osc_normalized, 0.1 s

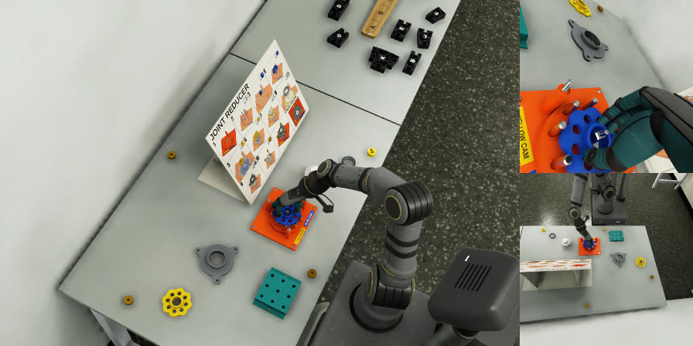R 402 -141 48, -1 2 -100, 85 53 0, 29, tips 13 18 105, 18 59 106, 3 60 105. Base. Camera 178 617 1598, 20 -47 -86, -89 -46 4

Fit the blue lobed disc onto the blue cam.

[0.000, 0.002, -0.015, -0.007, 0.000, 0.000, 0.65, 0.000, 0.000, 0.000, 0.000, 0.000, 0.000, 0.000, 0.000, 0.000, 0.000, 0.000, 0.000]
